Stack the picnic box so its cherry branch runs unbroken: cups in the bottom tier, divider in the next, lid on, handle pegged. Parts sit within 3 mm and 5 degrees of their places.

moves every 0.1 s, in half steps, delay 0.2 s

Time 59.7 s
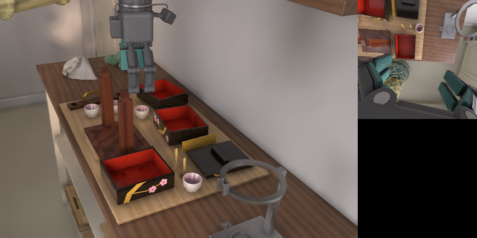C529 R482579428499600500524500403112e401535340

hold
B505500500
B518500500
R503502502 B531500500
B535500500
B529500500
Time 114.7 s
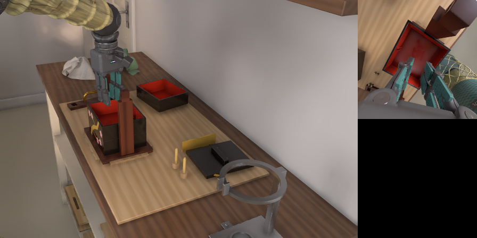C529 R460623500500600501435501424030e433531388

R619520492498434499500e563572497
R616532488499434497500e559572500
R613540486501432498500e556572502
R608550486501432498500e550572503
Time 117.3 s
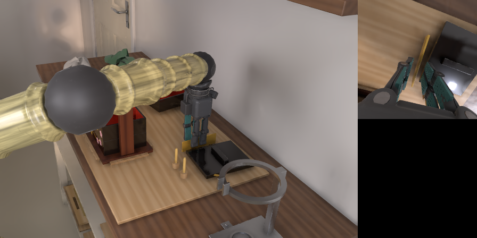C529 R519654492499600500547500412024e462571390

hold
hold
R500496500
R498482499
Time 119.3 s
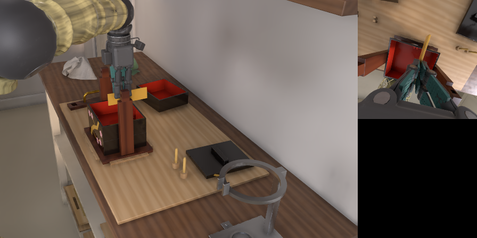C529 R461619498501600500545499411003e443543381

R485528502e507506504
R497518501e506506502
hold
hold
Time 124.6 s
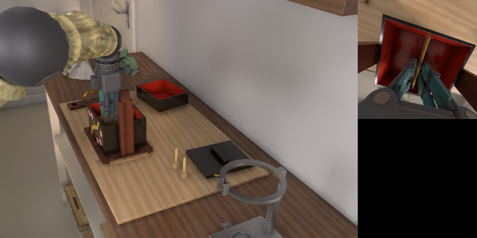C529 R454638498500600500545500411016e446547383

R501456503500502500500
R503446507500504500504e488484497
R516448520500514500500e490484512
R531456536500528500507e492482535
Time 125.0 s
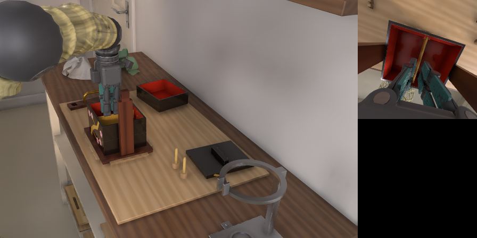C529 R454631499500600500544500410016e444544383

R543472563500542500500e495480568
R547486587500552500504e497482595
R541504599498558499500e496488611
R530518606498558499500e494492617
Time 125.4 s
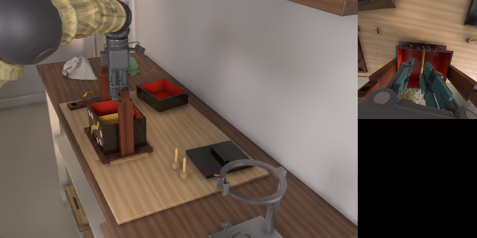C529 R463623511499600500516500401030e443540396

R521528608501558498500e492498618
R516532609501556498500e489504618
R513534610501556498500e487510617
R513534610501556498500e484516618
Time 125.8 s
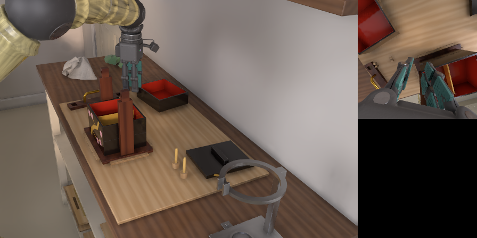C529 R468627531499600499478499403030e442539415

R512536607501556498500e482522614
R511536606501554498500e479530612
R510532596502548497500e479532600
R508528581502540497500
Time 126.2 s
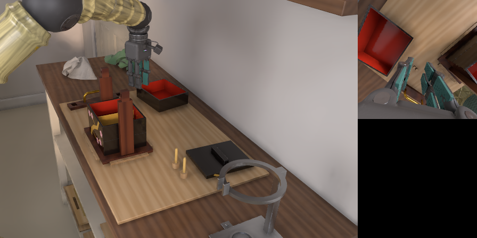C529 R472635558499600499436498423030e438545448

R505520555503530499500
R503512533503518499500
R504506517501508498500
hold
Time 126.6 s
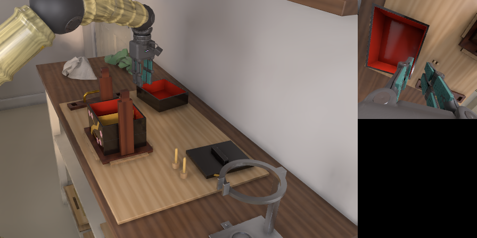C529 R473639570499600499421499439030e435550460

hold
hold
hold
hold
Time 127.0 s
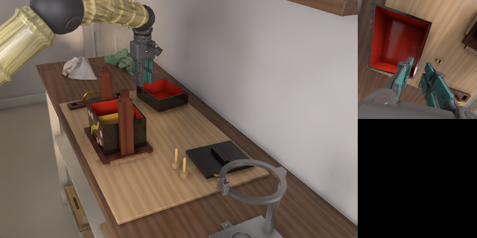C529 R473640572500600499419500441030e435550463

R500520500500502500500
R500540500
R500550500e515520502
R500548500
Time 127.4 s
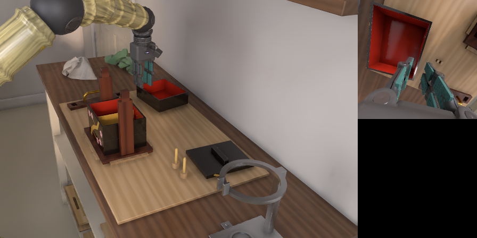C529 R473643571500600500419500441030e435551463

R501540498
R500530500500500500470
R497518501
hold
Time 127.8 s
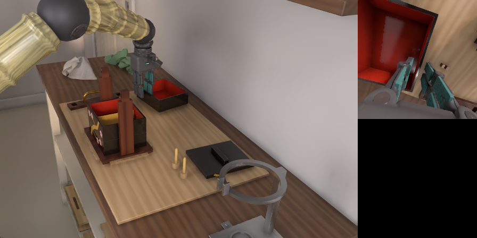C529 R474652571500600499419500441030e437555464

hold
R500496500
R500482500
R499460497500496500500
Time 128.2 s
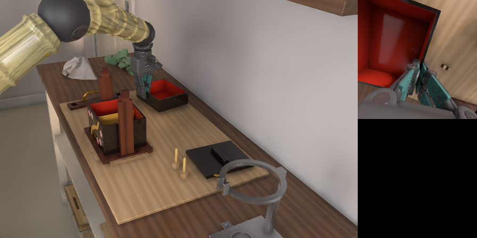C529 R473654571500600499419499441004e437555464

R496436483501484498500e498474470
R493420470501470498500e503466450
R492416452500452500500
R489420443500440500500
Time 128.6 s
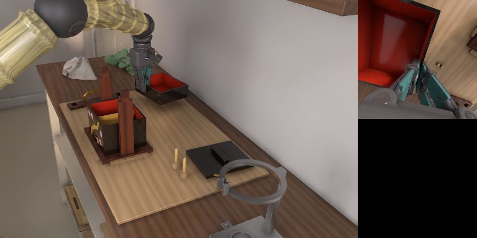C529 R473641568500600500427500432004e437550458

R486428439500434500500e514472419
R486430437500432500500e518480419
R487432435499432502500e517484421
R487432435499434502500e513486423
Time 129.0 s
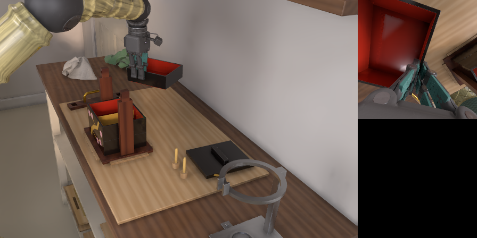C529 R470627557500600501461501408004e439544446

R486434437498432499500e512490425
R487436438500432500500e513494428
R489438439500432500500e513498430
R491440440500432500500e512502432
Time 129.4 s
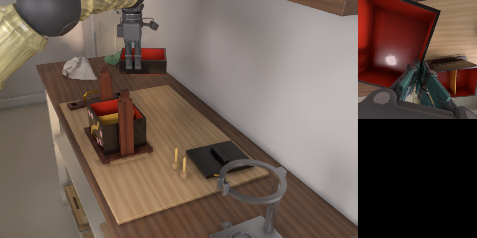C529 R467613543500600500511500401004e442541428

R494442442500434500500e512506439
R500448443499434502500e515510443
R505458447499432502500e518516450
R510468447500432500500e519522451
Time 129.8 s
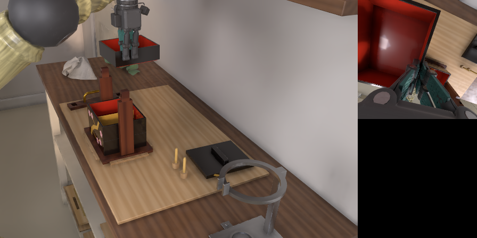C529 R465600530500600501558501418004e444541413

R513478449500432500500e520528453
R517488451500434500500e522532457
R520496453499434502500e523534460
R522498455499434502500e522534462
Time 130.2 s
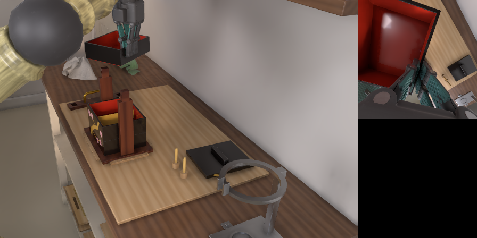C529 R468593518499600500593501463004e449547400

R520502453500432500500e522536462
R520504453500434500500e520536461
R518510457499438502500e518536464
R516516463499444502500e516534467
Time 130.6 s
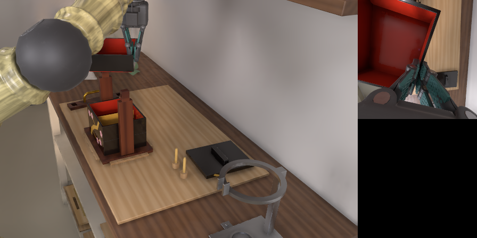C529 R473594507499600500599501514004e454555391

R510516473500460500500e513526475
R504512486500478500500
R500506496500490500500
R500502500
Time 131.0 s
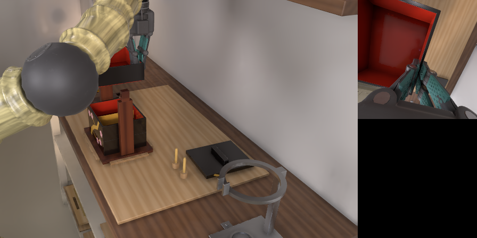C529 R475597501499600499591501542004e456560386

hold
R500498500499500502500
hold
hold
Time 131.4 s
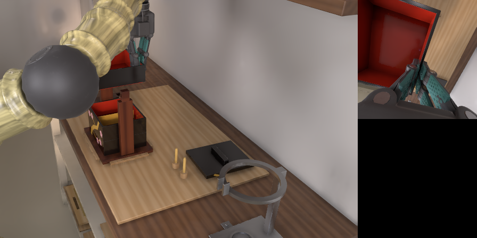C529 R476597501499600499589501545004e456561385

hold
R500516500501500503500
R502538501
R502562501e514530492
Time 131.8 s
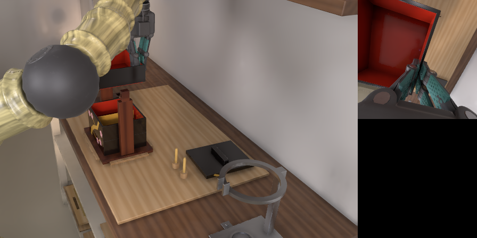C529 R476598501499600499589502545004e456561385

R500578500e517538492
R500584500e517538492
R500578500e514532492
R499556502e511526493
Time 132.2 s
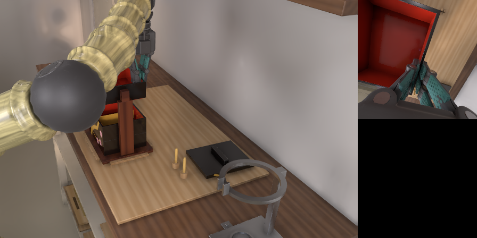C529 R476612501498600499589502545004e459567384

R500534500
R500516500
hold
R499500502
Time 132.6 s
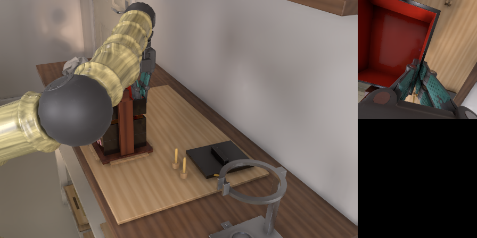C529 R476624501498600499589503545004e462572383

hold
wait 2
R497504501500498500500
R497510501
R498510499
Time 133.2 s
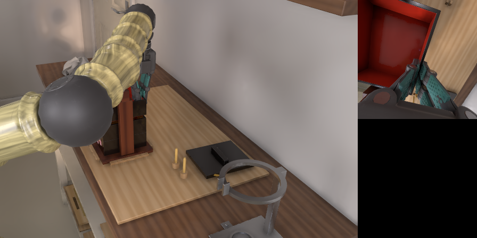C529 R476624501498600499589503545004e462573383

R500508500
R500506500
hold
R497500501
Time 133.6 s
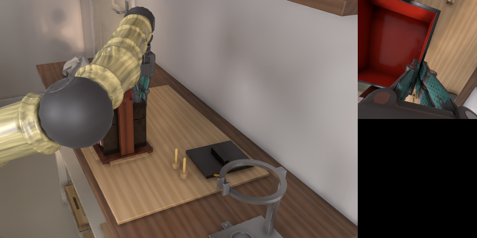C529 R476626501498600499589502546004e462573382

hold
hold
hold
R500502500500500500516
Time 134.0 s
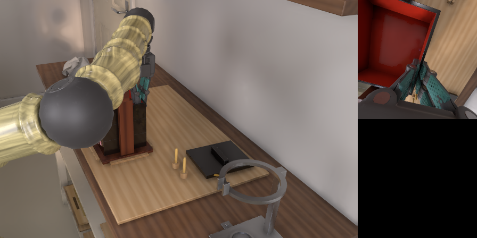C529 R475627501498600499589502546004e462573382

hold
hold
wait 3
R499488502
R499470502e497494501
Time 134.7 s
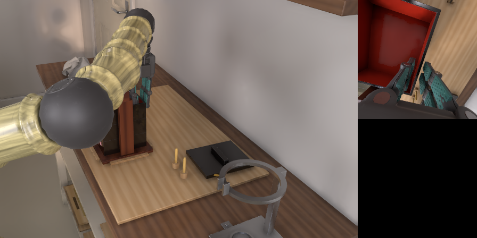C529 R476627501498600499589502546022e462573382

R500456500
R504446498
R517452492500500500505
R538470484e498498492
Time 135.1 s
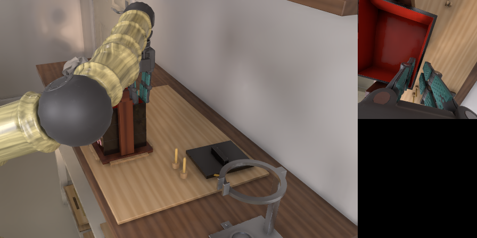C529 R476620501498600499589502546022e460570383

R567494473500502500511e504516486
R589520464e507526481
R599538459501502498505e511534479
R602550458501504498500e513538480
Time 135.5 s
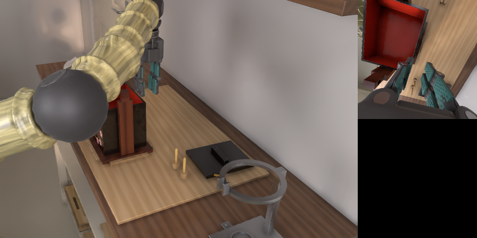C529 R486615496498600499589502545035e461572380

R601554457e512538484
R599556459499502497500e512538489
R598556458499502497500e513540491
R598558458
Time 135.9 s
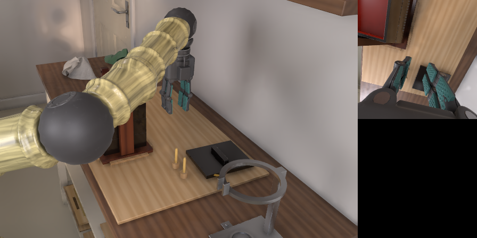C529 R506625488498600500590502543040e463578377

R597558459501502498500
R590554462499504497500e511536502
R571542469
R546528480
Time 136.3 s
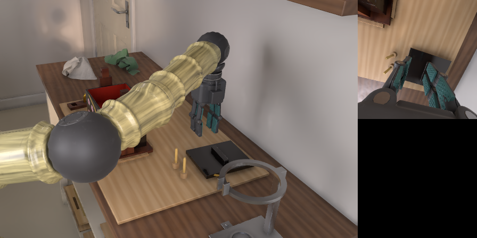C529 R527637479498600500591502542040e466586377

R523512491
R508504498
R502500501501500498500
hold
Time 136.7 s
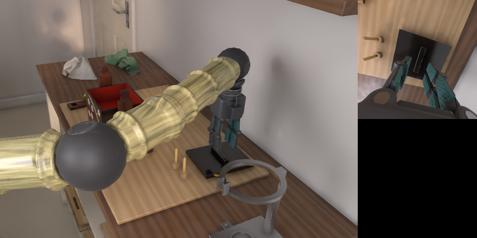C529 R538644474499600499591501541040e467591378

R500500500
hold
hold
hold
R499514497
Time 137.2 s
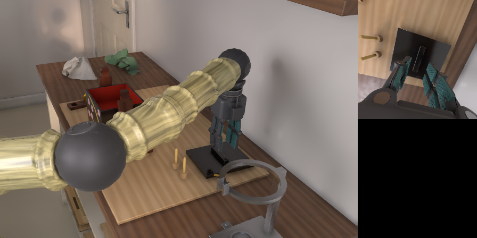C529 R539644474499600500591501541040e467591378

R500530496499502497500
R502538497
R500536500e505520496
R499532502
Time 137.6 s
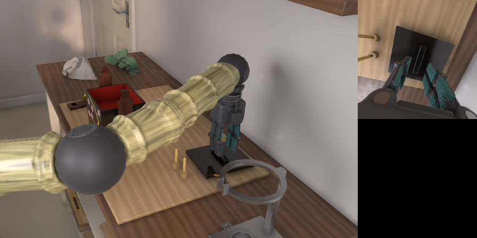C529 R539649473500600500592500540040e467593377

R499528502500500500460
R499514502
hold
hold
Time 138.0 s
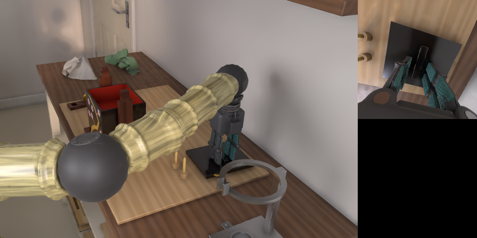C529 R539655473500600500592500540030e468595376

R500498500
R500482500
R496462502500502500500
R483436508500508500500e493472503
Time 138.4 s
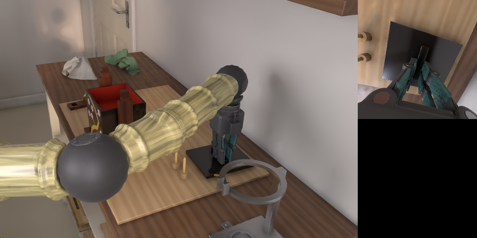C529 R539655473500600500592500540015e468596376

R467418515500518500500e490464501
R448410522500530500500e487456499
R435410528500540500500
R425414533499546502500
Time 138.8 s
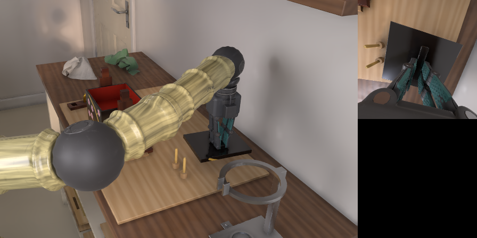C529 R534640475501600500595499531015e466590376

R421418535499548502500e481446507
R418424536502548501500e482450505
R415430536502550501500e480448506
R409436539501552503500e479448510
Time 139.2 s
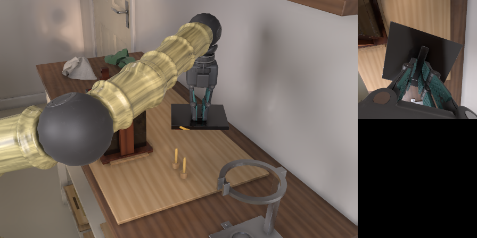C529 R518622482501600499600499497015e463578377

R402446542499550502500e477450514
R398456542499548502500e475450513
R396458541502548501500e474448514
R400450538502548501500e471444515
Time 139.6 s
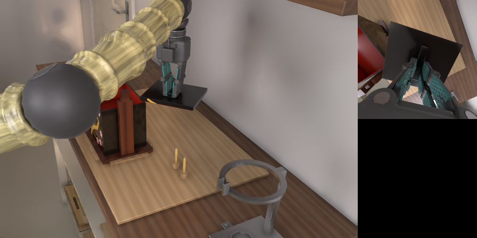C529 R498610491501600499592499460015e458566379

R402446535501546503500e469442518
R401454525501546503500e466446509
R399468514500546500500e465450499
R404486503500542500500e468458491
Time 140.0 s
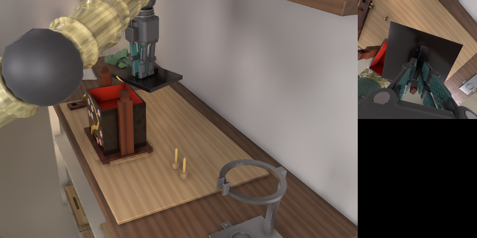C529 R476599499500600499572499431015e451554382

R417502497501534503500e473468487
R443512497501524503500e481482488
R468510499501514503500e492492495
R486504500
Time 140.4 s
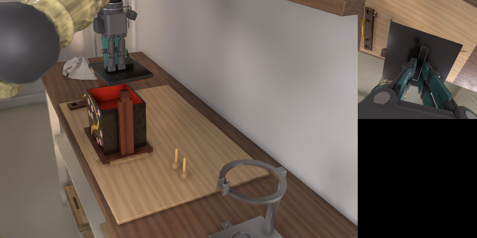C529 R457597499500600499550499413015e444545381

R496500500500502500500
hold
hold
hold
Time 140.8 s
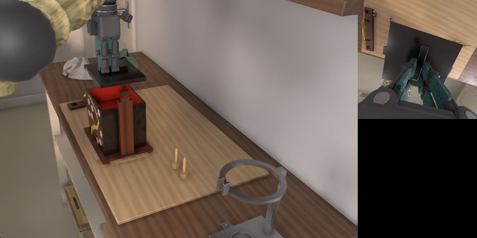C529 R454598499500600499546500411015e443543380

R496502500
R494508498500502500500
R497516498
R500526500
R500544500e513516499
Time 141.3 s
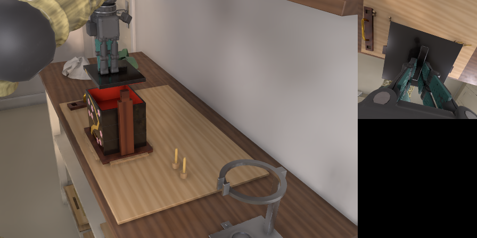C529 R454599499500600499545499411015e443543379

R500554500e516522501
R500544500e513516501
R500526500e507508500
R499510502e503504502
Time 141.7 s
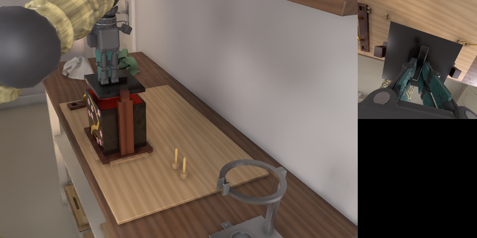C529 R454608499500600499545499411015e445546379

R499504502
hold
hold
hold
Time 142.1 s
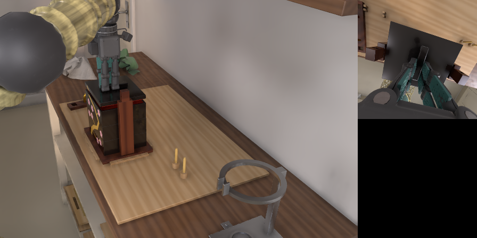C529 R454612499500600499545500411015e446548379

R498506499
R498512499
R500514500
R500512500
R499508502
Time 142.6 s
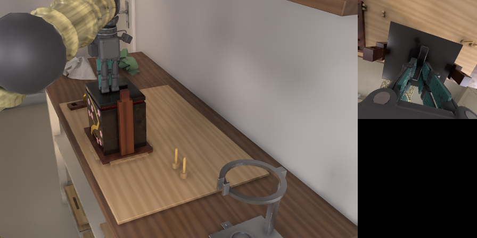C529 R454614498500600499545500411015e446548379

hold
R500500500
R502500501
hold
hold
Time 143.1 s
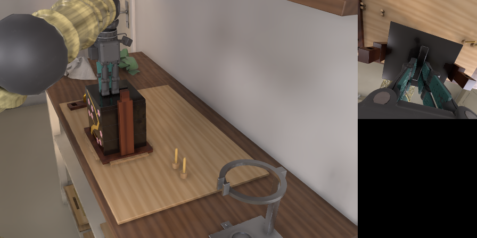C529 R454616499500600499545500411015e447548379

R500500500
hold
R500502500500498500518
hold
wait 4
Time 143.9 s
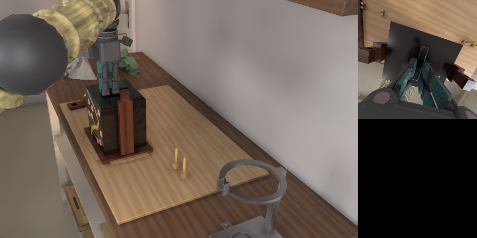C529 R454616499500600499546500411016e447548379

hold
hold
R500496500
R500480500
R496462502e493490503
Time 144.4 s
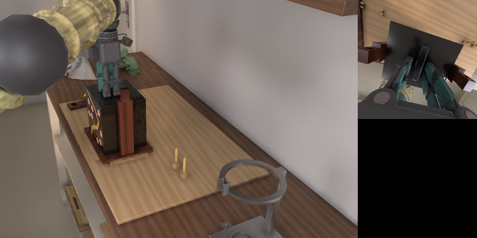C529 R454616499500600499546500411034e447548379

R480456509e490484508
R459462519e487478518
R432480540498498499500e487474539
R413502559498496499500e489474562
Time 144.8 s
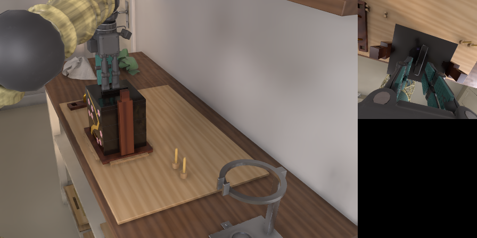C529 R453609499500600499546500411034e445546380

R413522577500496500500e495478582
R424536589502496501500e500486597
R442548598e505498608
R458556604502496501500e507510613
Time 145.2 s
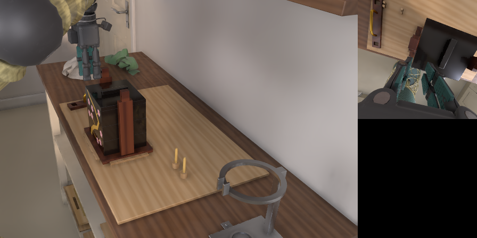C529 R436609511501600499548499412034e443541392

R473564606502496501500e508520614
R481570604502496501500e507528613
R487570603502496501500e506534610
R489572604502496501500e503538608
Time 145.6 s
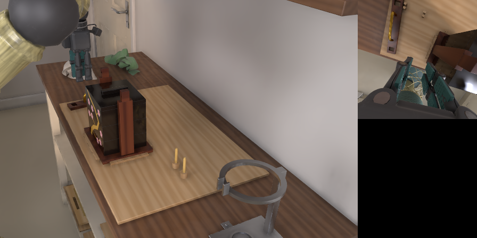C529 R426622536500600499550499414034e444543423

R490568598503496499500e500540602
R491564589503496499500e497540591
R495546563e495530563
R498528537501498498500e498520537
